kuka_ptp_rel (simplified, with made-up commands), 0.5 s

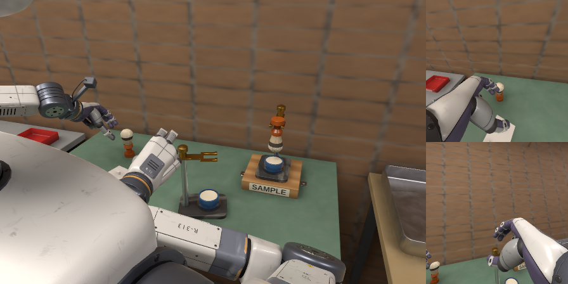R joints 54 2 -89 121 -40 -98 112, 445 155 247, 73 57 -39, 65 -38 66, 41, tips 15 19 125, 24 75 125, 6 75 125, -10 40 66, -21 39 59. L joints 114 81 -125 103 53 -37 95, 600 459 162, 41 -37 -84, -74 -67 -6, 69, tips 15 -5 124, 24 -88 125, 6 -89 125, -10 -41 66, -21 -40 59. Torso joints 682. Base. Camera -16 -255 584, 77 44 -47, 49 -87 -1

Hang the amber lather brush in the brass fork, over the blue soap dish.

R: PTP_REL {A1 19.55, A2 11.67, A3 0.74, A4 -0.47, A5 5.60, A6 27.14, A7 -6.07}
R: GRIP(41.3)
L: PTP_REL {A1 -30.25, A2 -7.71, A3 15.56, A4 -12.24, A5 -39.57, A6 0.39, A7 61.63}
L: GRIP(68.4)
